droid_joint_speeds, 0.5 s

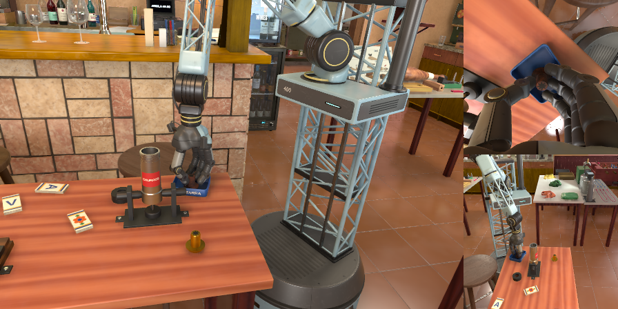R joints 27 47 29 122 -55 26 -143, 596 -19 48, 0 0 -100, -99 -16 0, 21, tips 0 -21 176, 30 15 176, 0 23 178, -30 14 176. Torso joints 554. Camera 1057 771 570, -55 -71 -43, -80 59 6

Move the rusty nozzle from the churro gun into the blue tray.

[0.01, -0.02, 0.02, 0.01, 0.01, 0.01, -0.01, 0.71, 0.000, -0.027, 0.001, 0.000, 0.033, 0.004, 0.000, 0.024, 0.001, 0.000, 0.033, 0.004, 0.000]
